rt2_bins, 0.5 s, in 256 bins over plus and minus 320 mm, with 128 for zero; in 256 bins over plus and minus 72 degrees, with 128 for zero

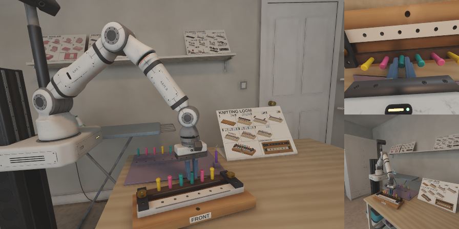R 623 -154 90, 0 0 -100, -98 -22 0, 14. Base. Camera 550 -695 406, 2 99 -15, 100 -3 -6

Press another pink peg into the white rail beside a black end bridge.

0 128 128 132 128 128 128 196 128 128 128
